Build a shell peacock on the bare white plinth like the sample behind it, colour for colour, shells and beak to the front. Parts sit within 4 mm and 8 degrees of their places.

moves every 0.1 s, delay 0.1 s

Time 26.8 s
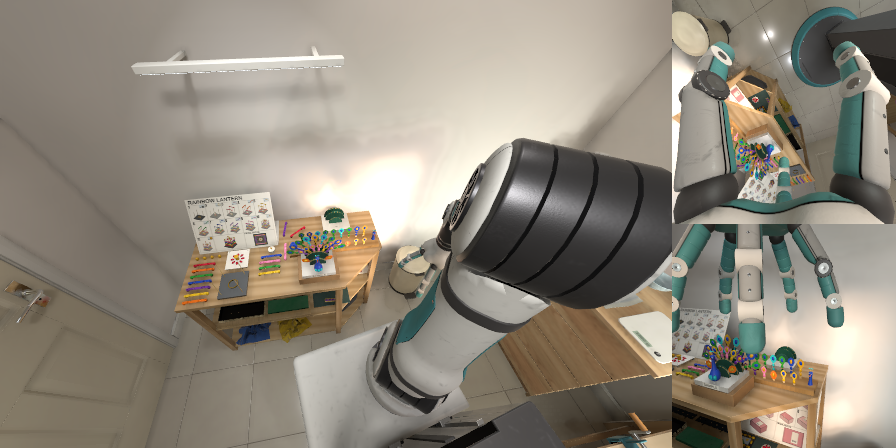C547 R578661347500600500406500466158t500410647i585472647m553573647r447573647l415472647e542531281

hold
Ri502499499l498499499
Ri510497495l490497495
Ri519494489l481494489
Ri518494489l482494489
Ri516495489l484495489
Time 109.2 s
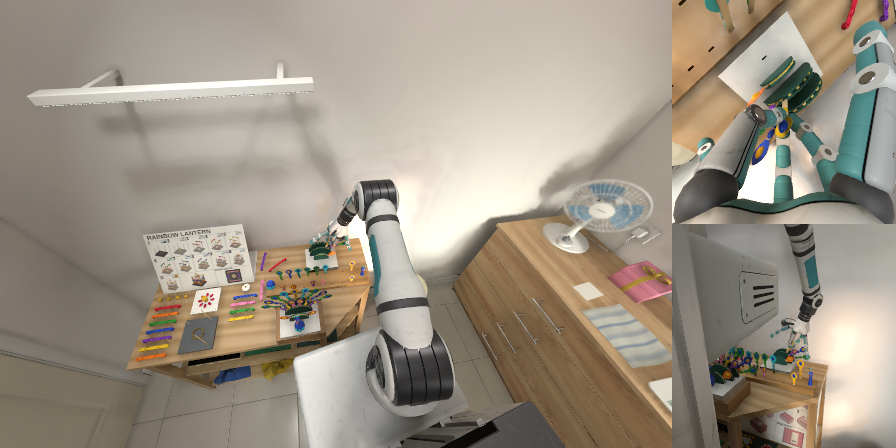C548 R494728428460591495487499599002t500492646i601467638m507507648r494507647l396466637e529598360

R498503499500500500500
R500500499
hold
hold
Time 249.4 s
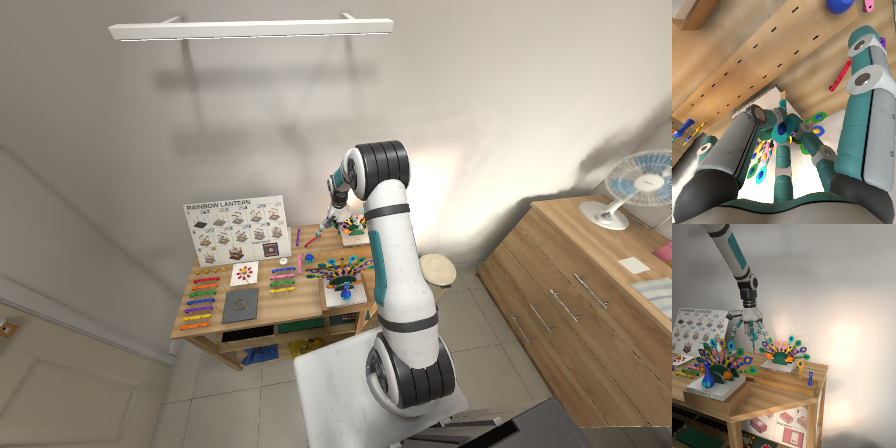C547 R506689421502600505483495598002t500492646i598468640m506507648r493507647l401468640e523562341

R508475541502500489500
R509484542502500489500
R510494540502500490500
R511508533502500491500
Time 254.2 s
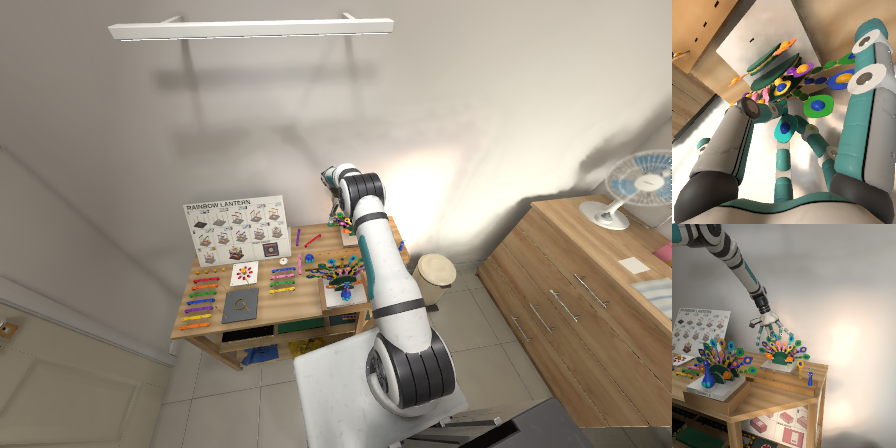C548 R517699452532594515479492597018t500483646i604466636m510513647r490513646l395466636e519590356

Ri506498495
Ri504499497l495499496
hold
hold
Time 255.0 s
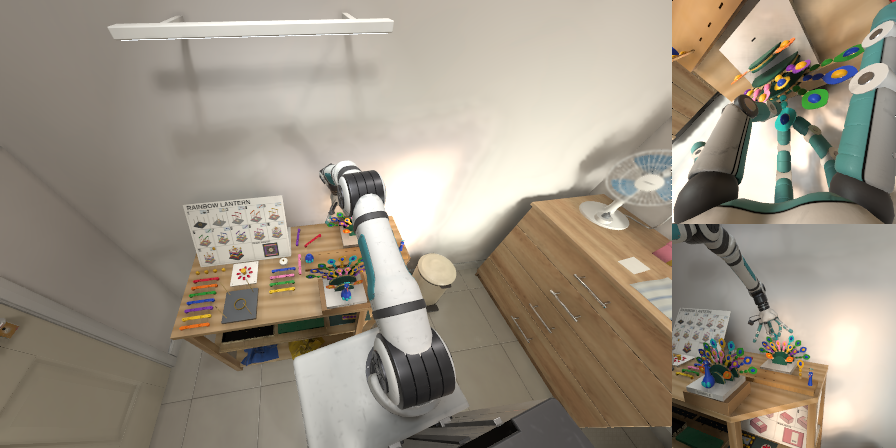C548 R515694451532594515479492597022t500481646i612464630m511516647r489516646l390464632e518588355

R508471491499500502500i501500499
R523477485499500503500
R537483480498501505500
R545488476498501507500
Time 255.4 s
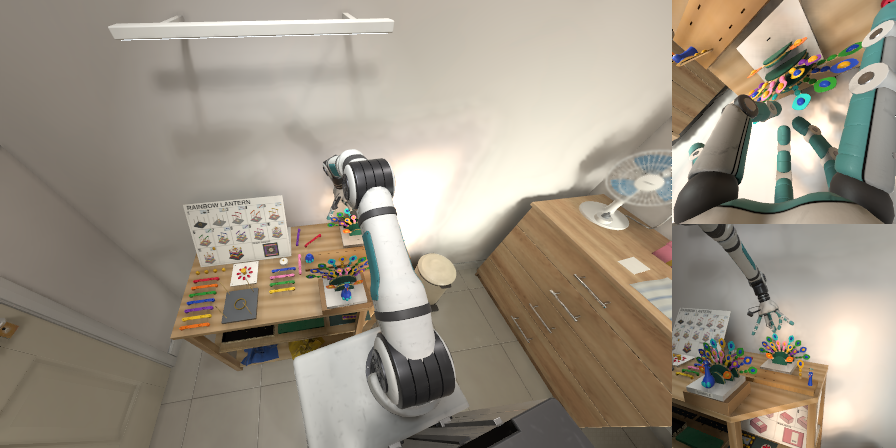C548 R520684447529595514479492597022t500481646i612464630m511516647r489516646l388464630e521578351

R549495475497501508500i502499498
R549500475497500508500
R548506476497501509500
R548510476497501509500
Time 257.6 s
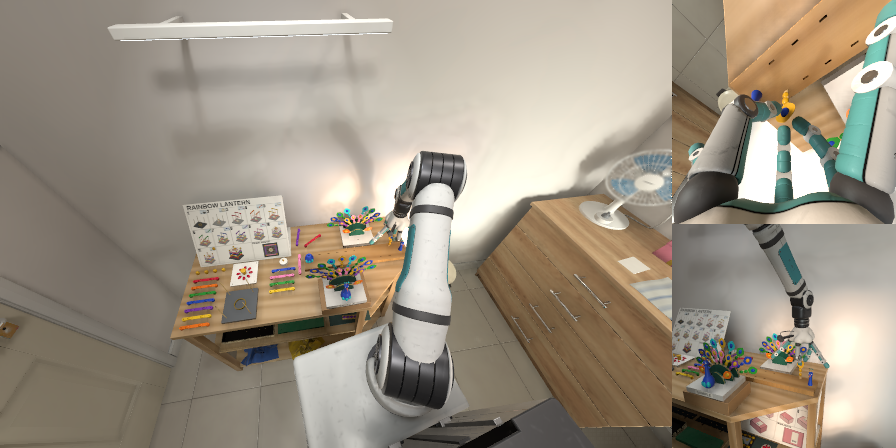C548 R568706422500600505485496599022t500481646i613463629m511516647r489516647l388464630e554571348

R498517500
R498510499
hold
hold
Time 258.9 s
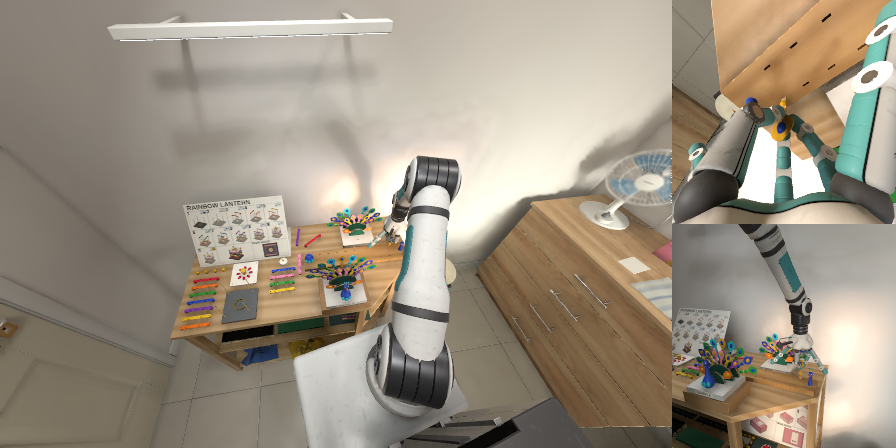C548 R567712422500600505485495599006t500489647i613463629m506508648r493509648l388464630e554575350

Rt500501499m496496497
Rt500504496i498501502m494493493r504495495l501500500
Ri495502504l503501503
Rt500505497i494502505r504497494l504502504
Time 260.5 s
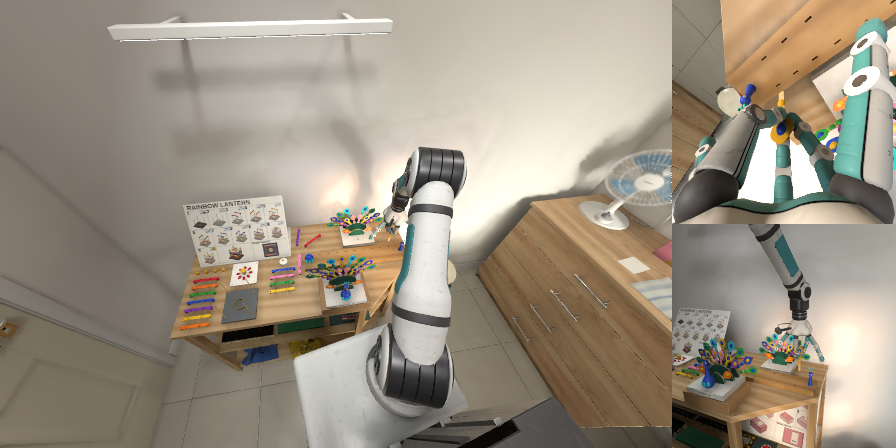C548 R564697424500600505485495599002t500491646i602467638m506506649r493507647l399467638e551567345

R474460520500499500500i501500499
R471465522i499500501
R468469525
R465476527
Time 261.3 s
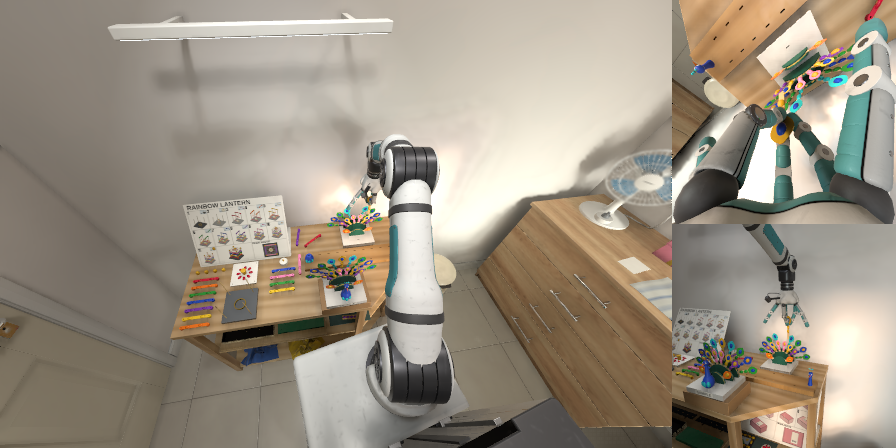C548 R538673444500600505484495599002t500491646i603467637m506506649r493507647l399467638e538569348

R477526518501499500500i498501501
R487527511
R493524506
R497519502
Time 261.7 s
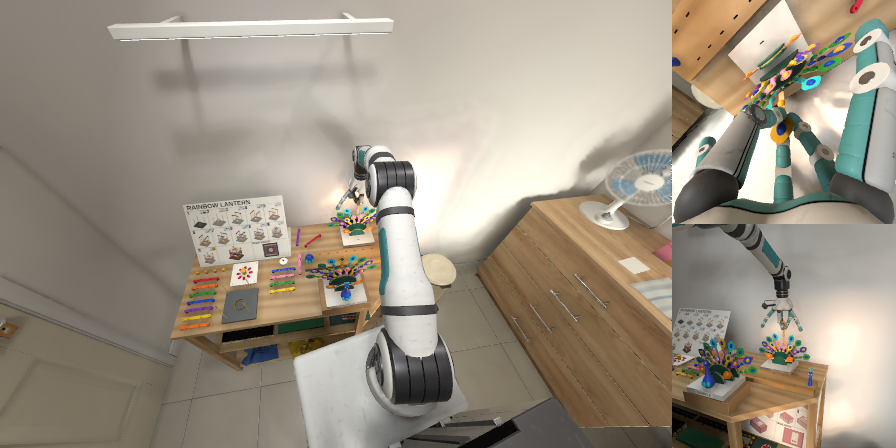C548 R527683452500600505483495598002t500491646i602467638m506506649r493507647l399467638e534581354

R498515500
R500508499
hold
hold
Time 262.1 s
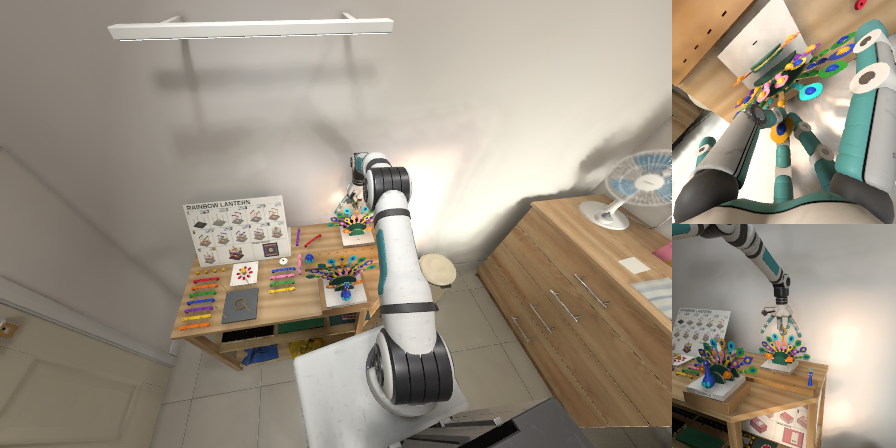C548 R526690453500600506483494598002t500491646i602467638m506506649r493507647l399467638e533586356

hold
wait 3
R500500499501498501500
R500501499503497501500
R500502499503497501500
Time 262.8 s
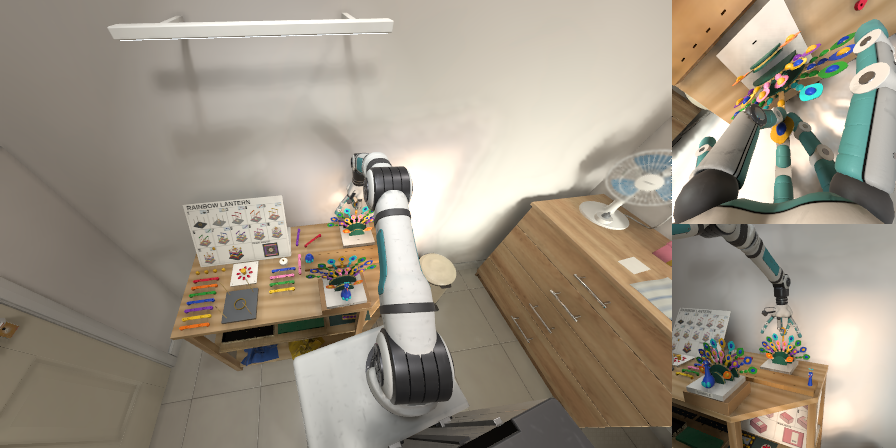C548 R526690453499600508481492598002t500491646i602467638m506506649r493507647l399467638e533585356

R500502499503497501500
R500505500
R500506500
R500505499
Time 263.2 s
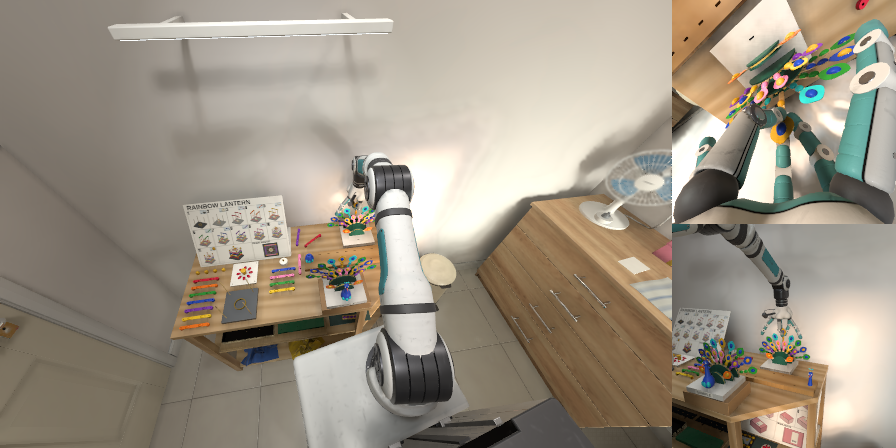C548 R526692454498599510478490597002t500491646i602467638m506506649r493507647l399467638e534584356

hold
hold
hold
hold
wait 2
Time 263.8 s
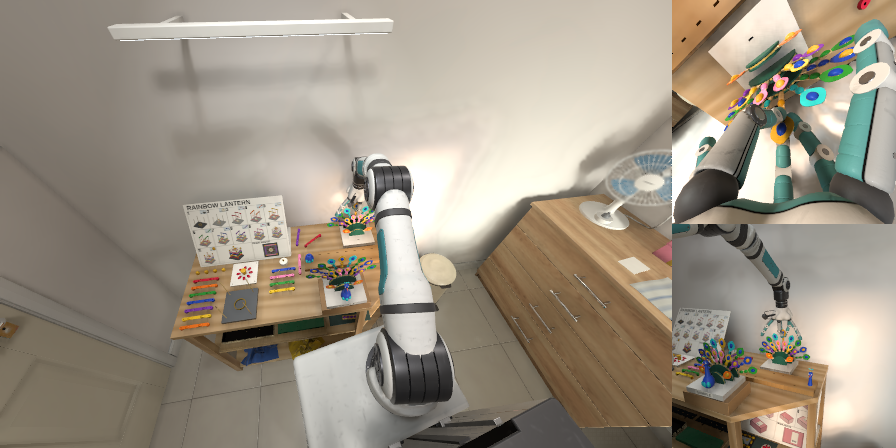C548 R526693454498599510478490597002t500491646i602467638m506506649r493507647l399467638e534585356

hold
hold
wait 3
R501504499
R501508499500500499500
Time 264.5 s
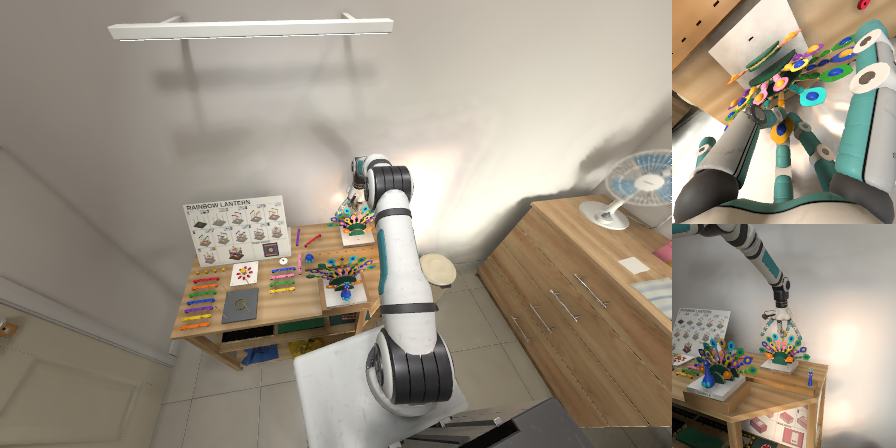C548 R526693454498599510478490597002t500491646i602467638m506506649r493507647l399467638e534585356

R500510499
R500508499
R501505499
R501501499500500500500
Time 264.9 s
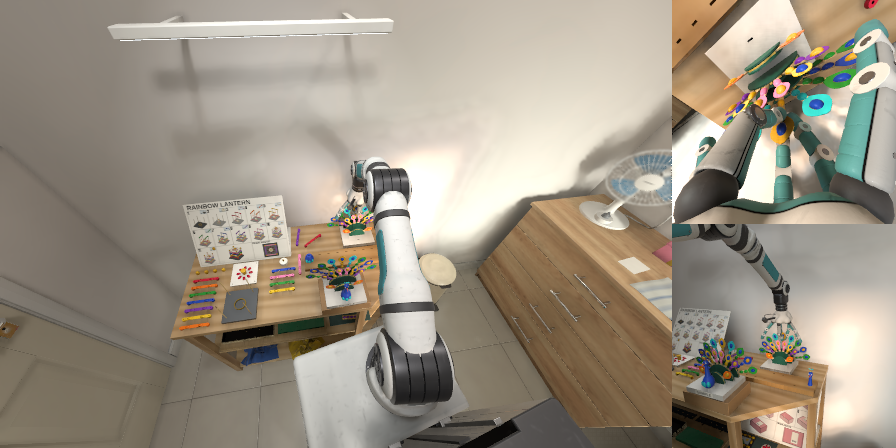C548 R526697454499600510478490597002t500491646i602467638m506506649r493507647l399467638e533587357

hold
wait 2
Rt500502500m497498499r502499499
Rt500499500m500499500r500499500
Rm500501499r500501500
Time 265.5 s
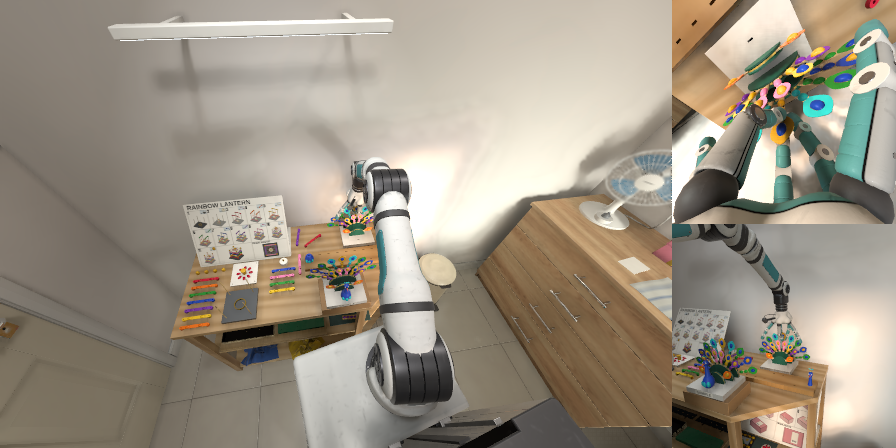C548 R526697454499600510478490597002t500491646i602467638m506506649r493507647l399467638e533587357

Rm501501499r500501500
Rt500499500m501502499r500501500
Rt500498500r499501500
Rt500495500m502504500r497504500
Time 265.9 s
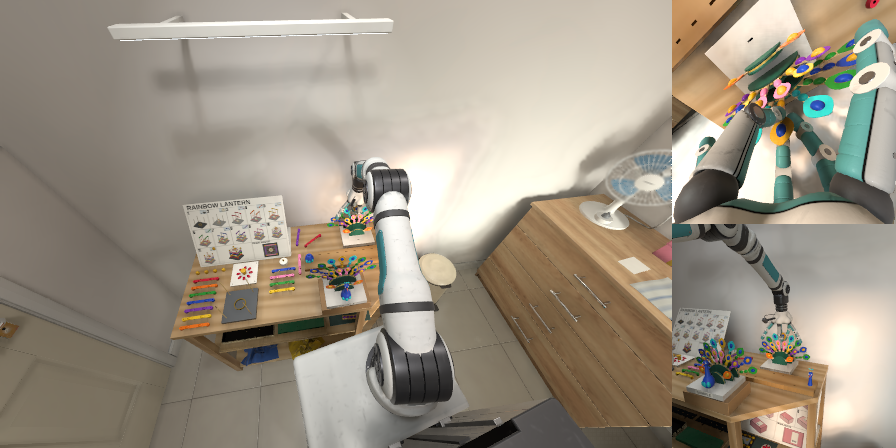C548 R526698454499600510478490597005t500490646i602467638m508507648r493508648l399467638e533588357

Rt500492500i506498496m504508499r496507499l494498496
Rt500493500i508497494m504508499l491497493
Ri508497493l491497493
Ri506498495m501503500l494498495
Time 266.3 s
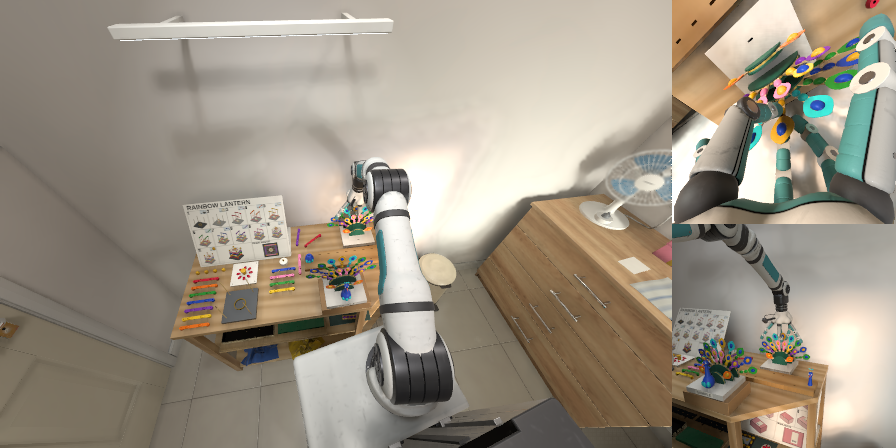C548 R526697454499600510478490597019t500482646i608465634m511514647r489514647l392465634e533588357

hold
Rl499500499
Rl499500499
hold
Rl498499498
hold
R500494499
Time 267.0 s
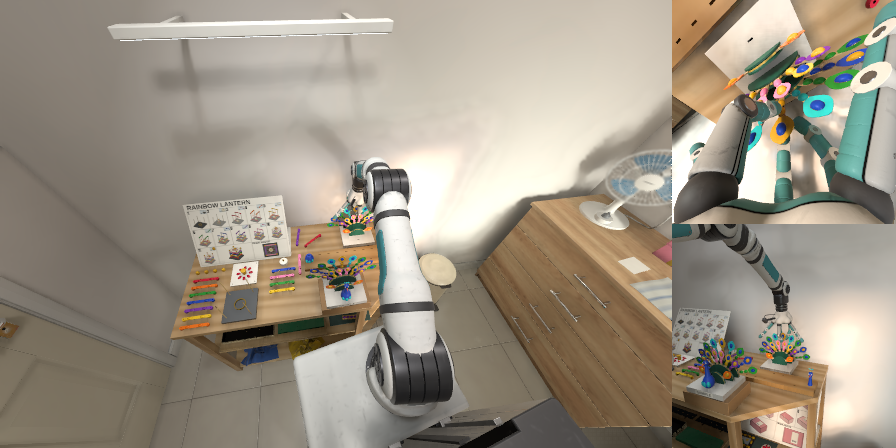C548 R526697454499600510478490597022t500481646i612463630m511516647r488515647l389464631e533588357

R500486498l499500499
R500476497i500500499
R498470495
R491473488t500497500i501500499m502503500r498503500
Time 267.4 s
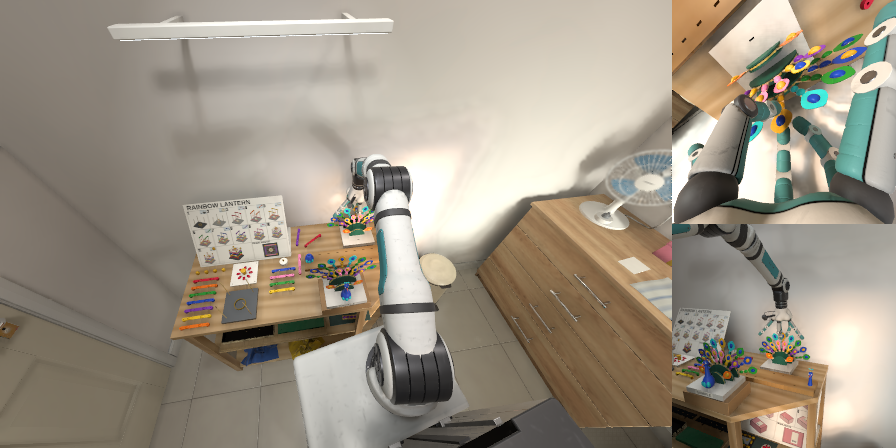C548 R526692453499599510478490597022t500481646i612464630m511516647r488515647l388464630e533584356

R480484478501500500500t500493500m504505500r496506500l498499498
R470496468502501500500t500490500m506508500r495508500
R464504462503501501500t500489500m506509500r494509500
R463509460503501501500t500489500m507510500r493510500l500500499
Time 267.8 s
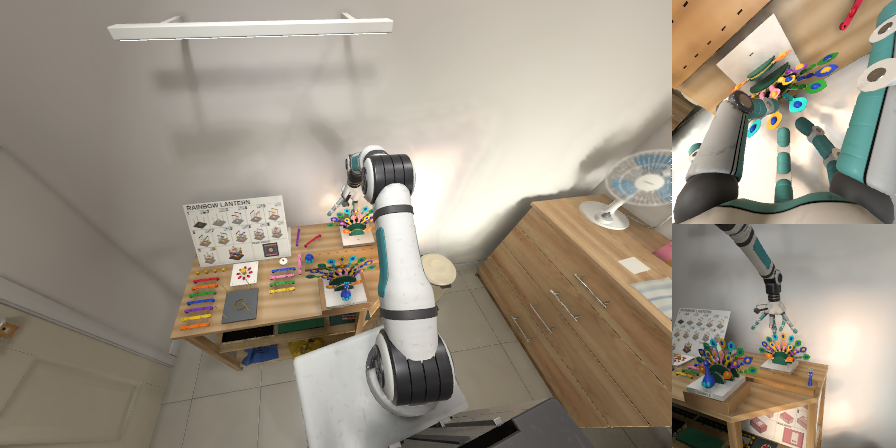C548 R518685445499599512479488597034t500475646i613463629m515520647r485520647l388463630e530573349

R464512460503501501500t500490500m506509500r493509500
R464514461503501501500l499500499
R465516461504501501500l498499498
R465519461504501501500l498499498
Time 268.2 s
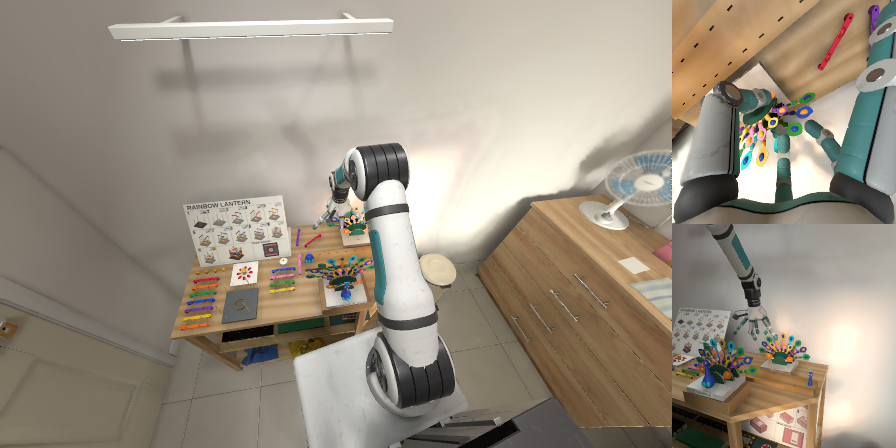C548 R503690429498599517481483597059t500462646i613463629m522530647r478530647l390464632e523563342

R466521462504501501500r500501500l497499497
R466523464503501501500
R467525464503501501500
R468527465503501501500
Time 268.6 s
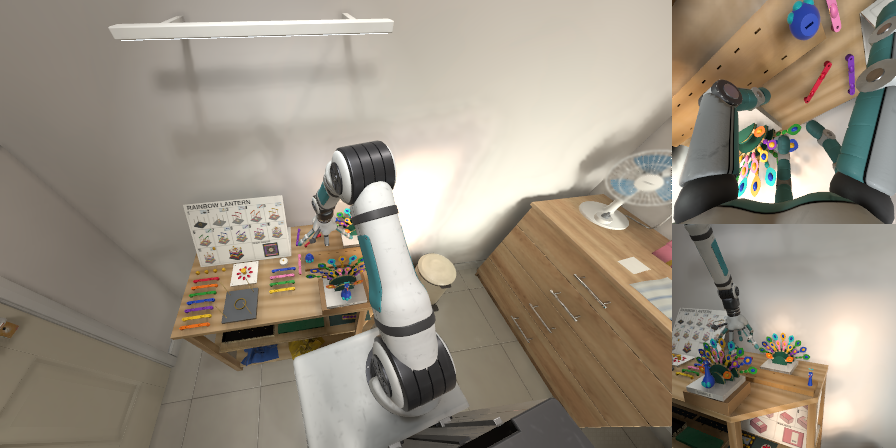C547 R486701411497597523483477596062t500461646i613463629m523531647r477532647l389464631e512561337

R470528467503501501500
R475526472502501501500
R482523479
R489516488501500501500
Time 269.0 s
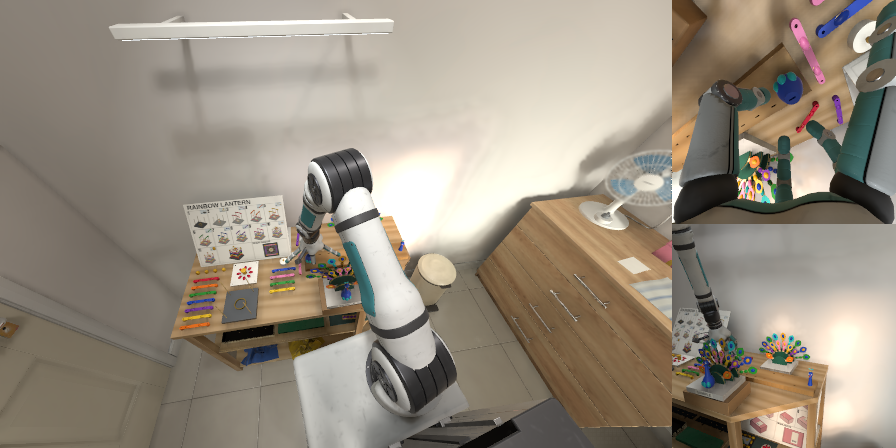C547 R475711399497596526484473595062t500461646i613463629m523531647r477532647l389464631e505565336

hold
hold
hold
hold
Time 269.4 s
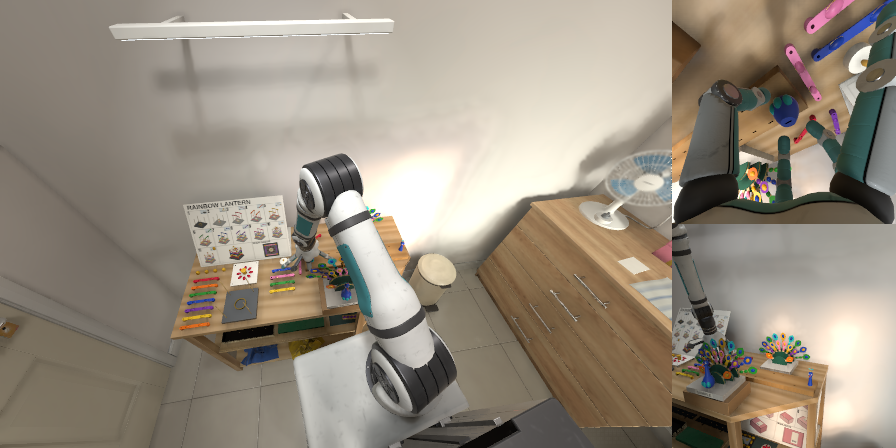C547 R472716396496596527484472595062t500461646i613463629m523531647r477532647l389464631e502567336

hold
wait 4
R502500500
hold
hold
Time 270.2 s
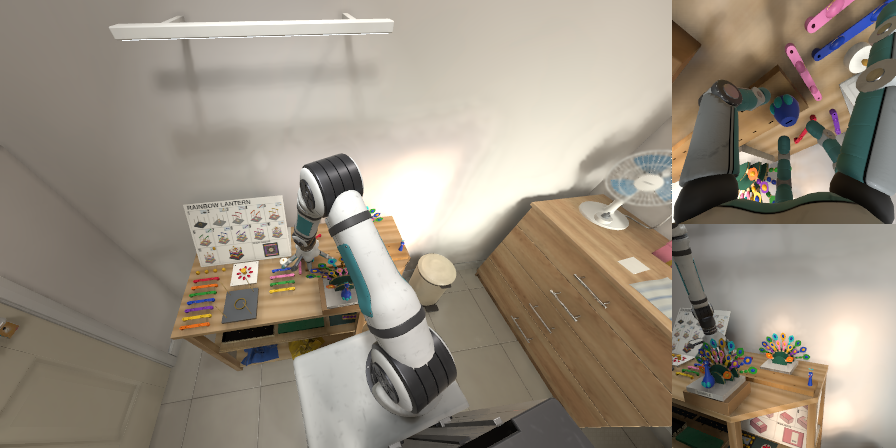C547 R472716397496596527484473595062t500461646i613463629m523531647r477532647l389464631e502567336

hold
R501505499500501501500
R502512499
R502515499
R501513500
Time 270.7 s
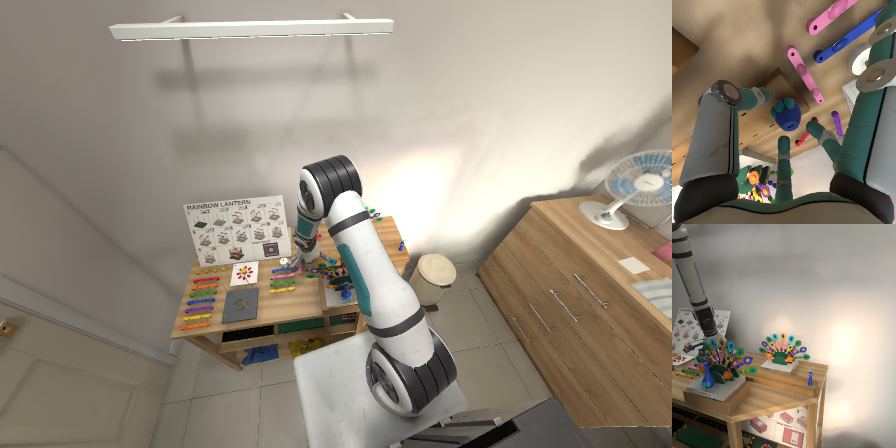C547 R472719396495596527485473595062t500461646i613463629m523531647r477532647l389464631e501569337

R501508499
R501502499
hold
Rt500501500m499498500r501498500l498500498
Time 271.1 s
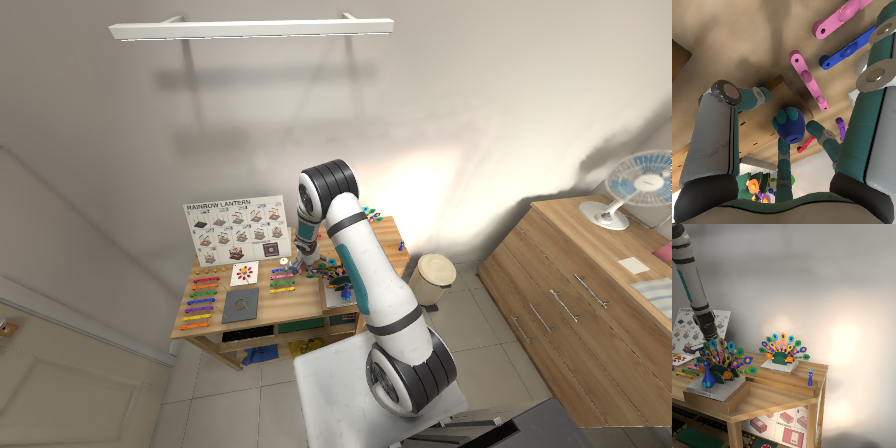C548 R473723396495596527485473595062t500461646i613463629m523531647r477532647l389464631e500572339

Rt500505500m497495500r503496500
Rr503496500
Rt500505500m497496500r503496500
Rt500505500m499500500r501498500
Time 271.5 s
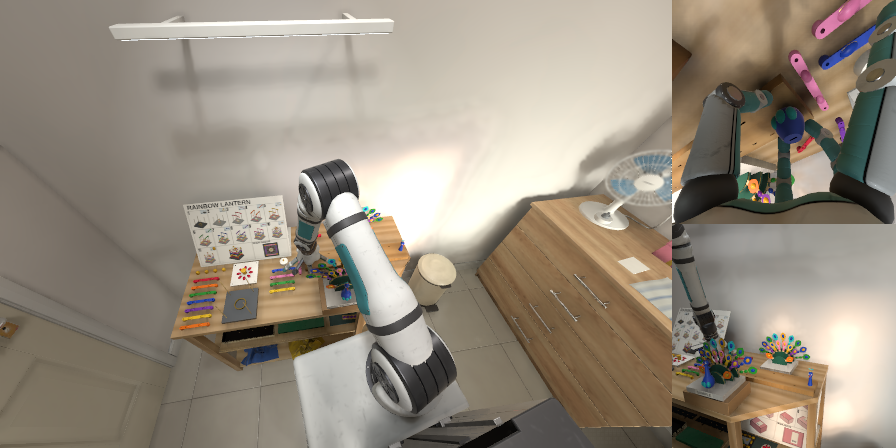C547 R472722397495596527485472595053t500466646i613463629m521528647r479528647l390465632e500572339

Rt500505500r500500499
Rt500505500
Rt500505500
Rt500505500
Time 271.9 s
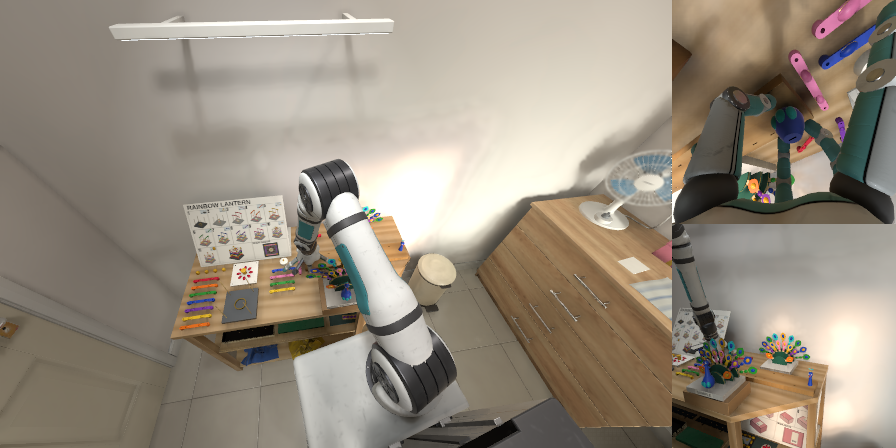C547 R472722396495596527485473595049t500472646i613463629m520529647r479528646l390465632e500572339

Rt500505500r500501500
Rt500505500
Rt500505500
Rt500505500
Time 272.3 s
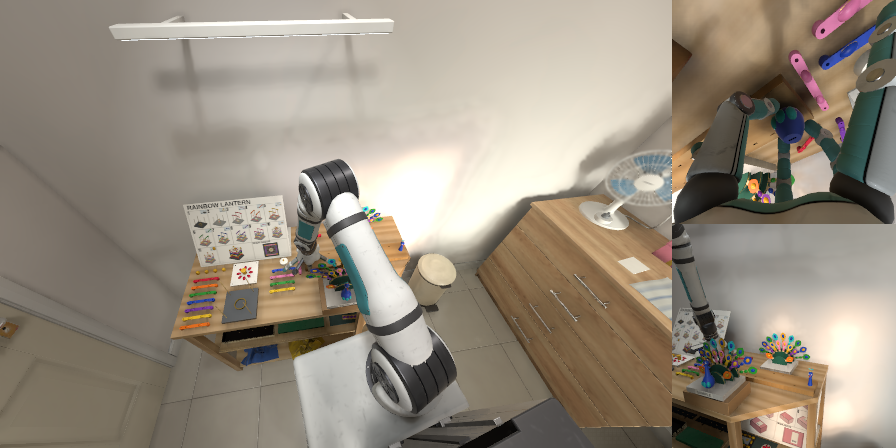C547 R472722396495596527485473595046t500478647i613463629m520529647r479529646l390465632e500572339

Rt500505500
Rt500505500
Rt500502499i499500501m498496499r501498500
Rt500505496i495501504m495492497r504494498l500499500
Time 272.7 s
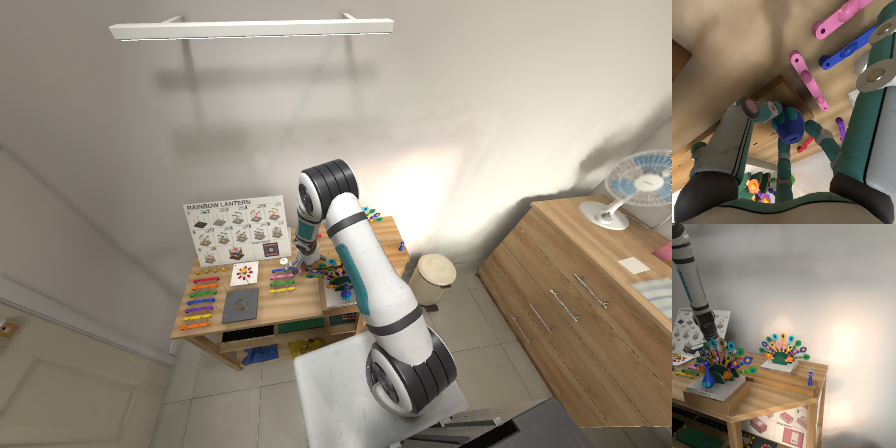C547 R472722396495596527485473595044t500483647i613463629m520529647r479530646l390465632e500572339

Rt500509494i494502505m493489496r506491497l503501503
Rt500510494i494502505m493490496r506492497l506502505
Rt500510495i494502505m493490496r507492497l507502506
Ri494502505l506502505
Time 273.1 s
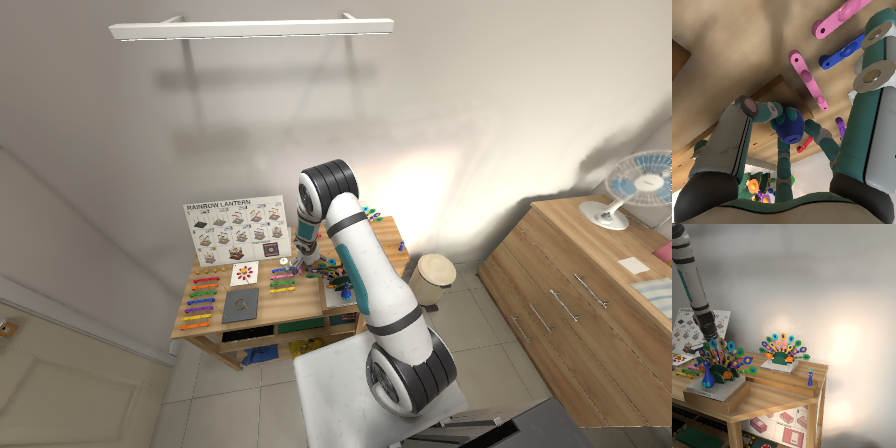C548 R472722396495596527485473595041t500483646i607465634m520528647r480528646l394466635e500572339

Ri494502504l505501503
Ri494502504l503501502
R501497499i494502504m492490496l502501501
R501489499i493502504l504502503
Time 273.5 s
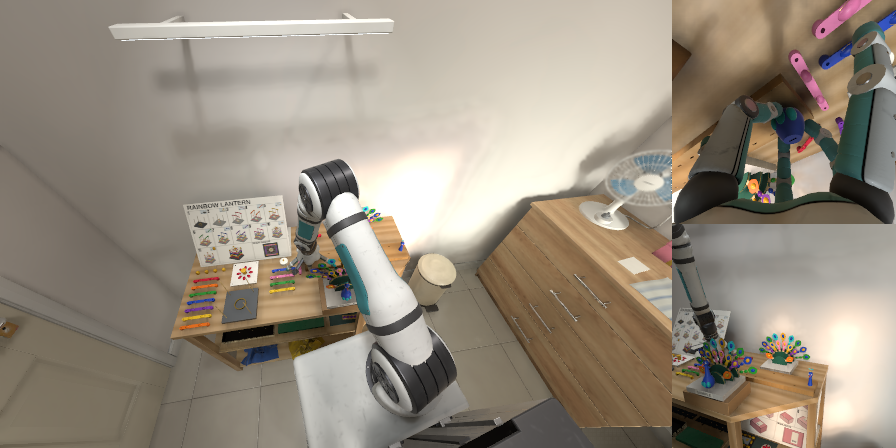C548 R472722396495596527485472595041t500483646i599468640m520527647r480528646l400467640e500572339

R503481500i493502504l505502503
R512480505i494502503
R523483511t500511494i495502503m492490495r507492496l502500501
R534488517l502500501
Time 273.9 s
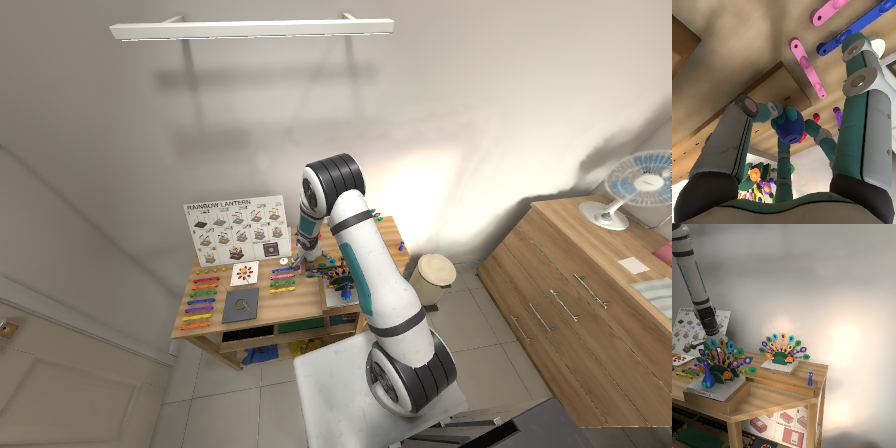C547 R477715399495596527485472595041t500483646i591470644m520527647r480528646l405469643e505566338

R541492520
R545495522
R546496523
R547497523
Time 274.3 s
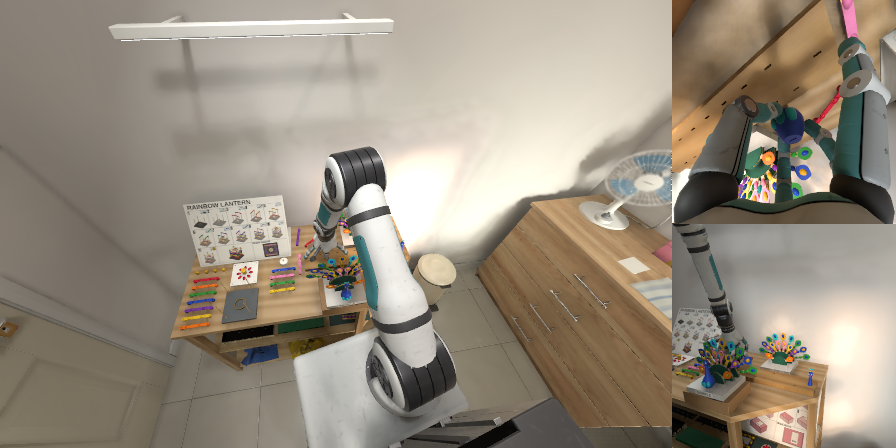C548 R495713408495596527485473595040t500483646i590471645m520527647r480527646l406469643e516566341

R547498523
R546499523501499500500
R545500523
R543501522
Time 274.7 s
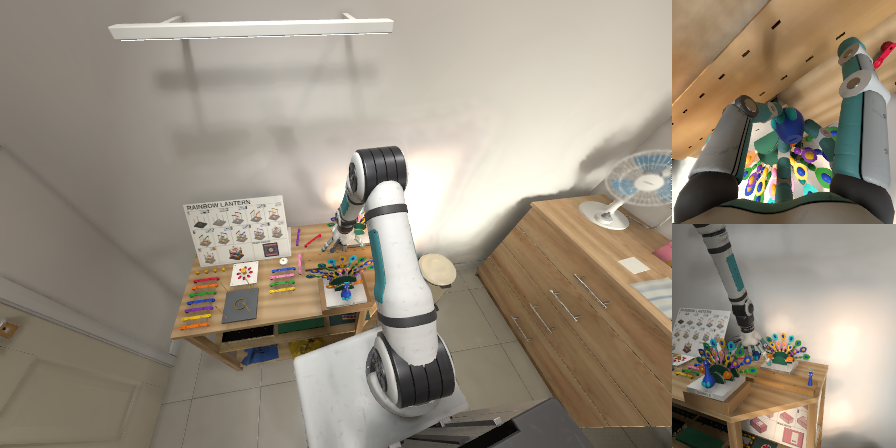C548 R511713417495596527485472595040t500483646i589471645m520527647r480527646l406469643e524567345

R539502519
R532503515
R525504512
R518504510
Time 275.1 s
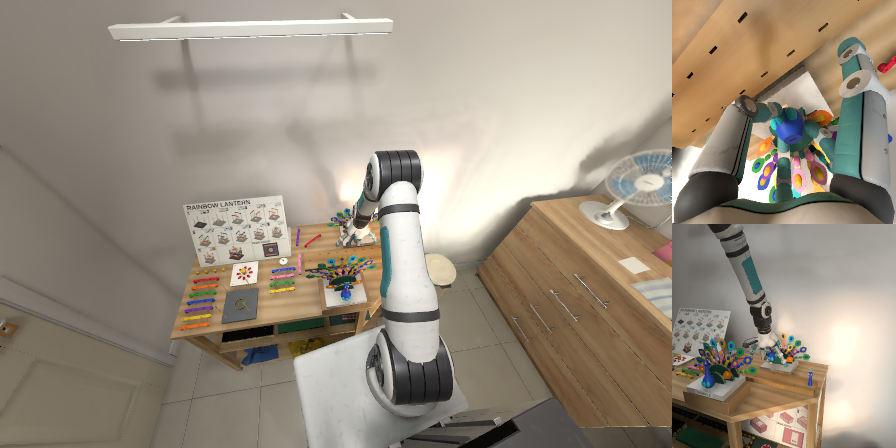C548 R526714426495596527484472595040t500483646i589471645m520527647r480527646l406469643e533571349

R513505507500500499500
R507503503
R503501501
R501499499501500500500
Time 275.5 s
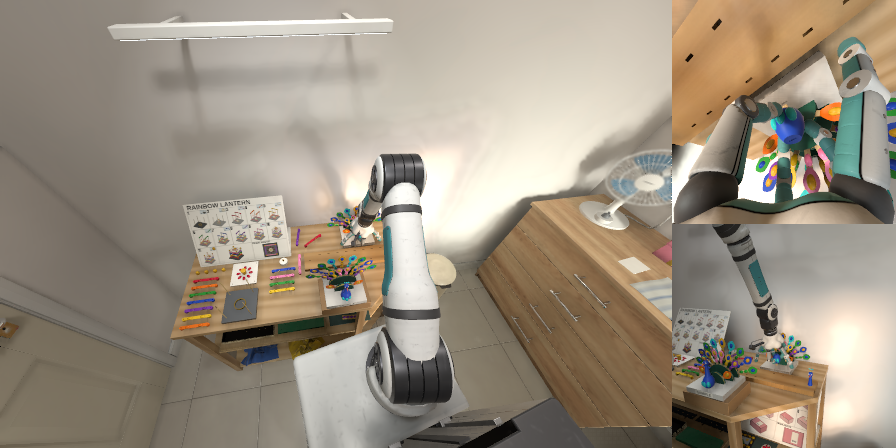C548 R531716428495596527484472595040t500483646i589471645m520527647r480527646l406469643e536574351

R500499499t500510495m491490495r508493496l501501500
hold
Rl502501501
Rl503501501
hold
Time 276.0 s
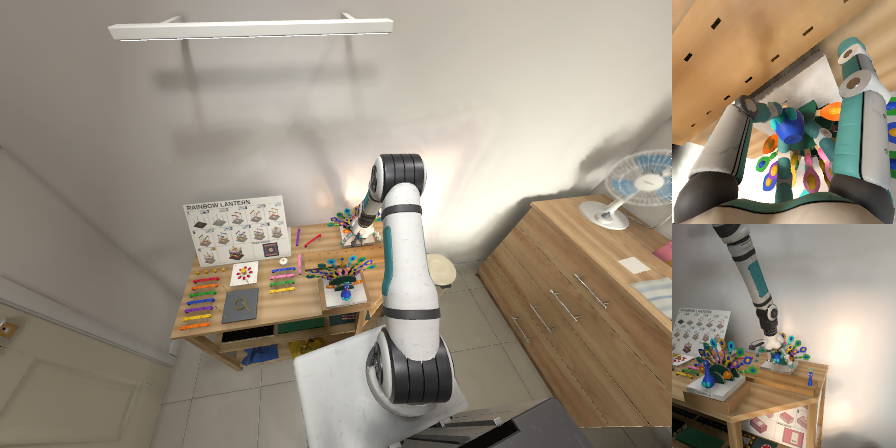C548 R531716428495596528484472595040t500483646i589471645m520527647r480528646l409471645e536574351

hold
hold
hold
R500499499
hold
hold
R500499499
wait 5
R501502499
R501505500
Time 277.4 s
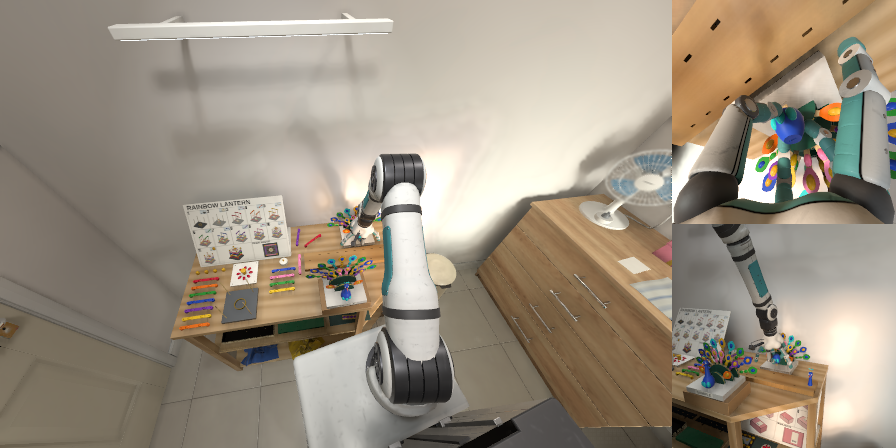C548 R530716428495596528484472595040t500483646i589471645m520527647r480528646l411471645e536574351

R501504500
R500502501
hold
R500500500
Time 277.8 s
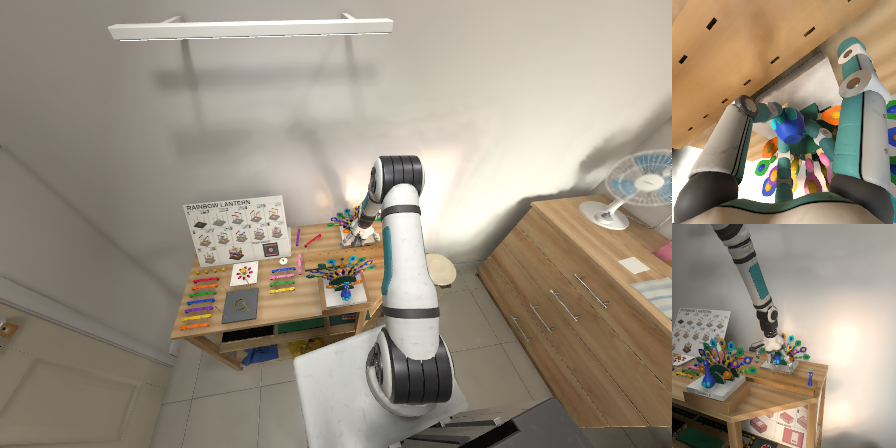C548 R530718429495596528484472595040t500483646i589471645m520527647r480528646l411471645e536575352

R501501499
R501502498
hold
hold
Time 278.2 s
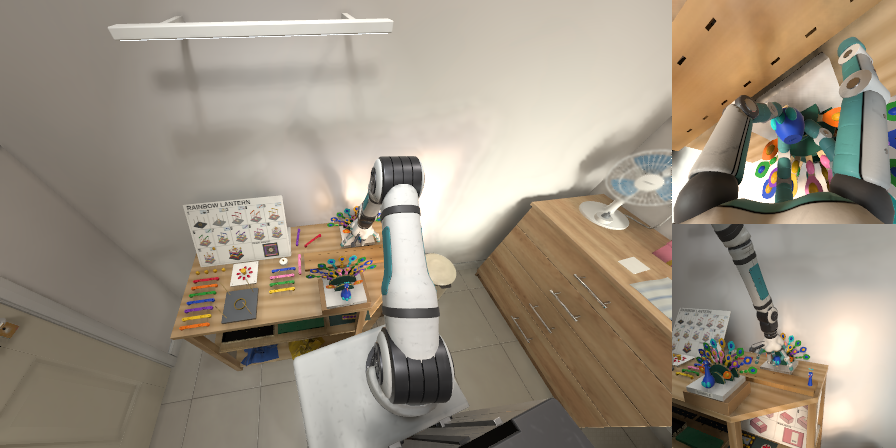C548 R530719429495596528484472595040t500483646i589471645m520527647r480528646l411471645e536576352

R500499499
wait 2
R500502499
R500505499m490491495r509492496
R500507500
R500506500501500501500
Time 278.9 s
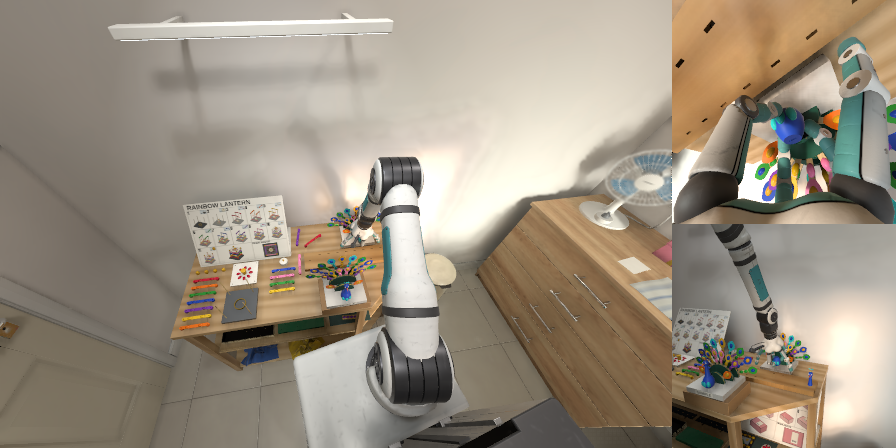C548 R530720429495596528484472595040t500483646i589471645m519527647r480528646l411471645e536577353

hold
R501500499t501508497m492492496r508494497l501500500
Rt501506497m493493496r507495497
hold
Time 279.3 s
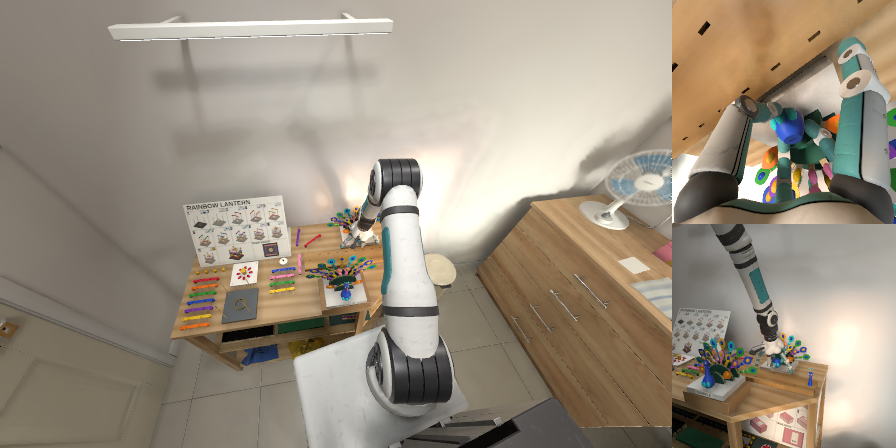C548 R530722429495596529484471594041t500483646i589471645m519527647r480528646l412471645e536578353

Rt501507497m492492496
hold
Rt501507497
Rt501507496
Rt500505497m494494497r506496498
Rt500502499m498498499r502498499
Rt500500501m500501500r500501500
Rt500499500
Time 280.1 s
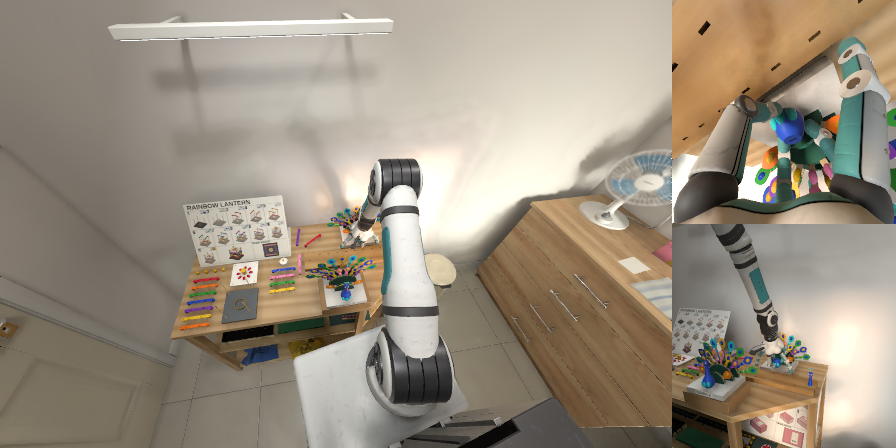C548 R530722429495596529484471594041t500482646i589471645m520528647r480528646l412471645e536578353

Rt500499500m500501500r500501500
Rm500501500r499501500
Rt500496500i503499499m502502500r498503500l497499499
R500499499t500491500i510497495m504504500r496505500l490497495
Rt500488500i515495490m503503500l487496493
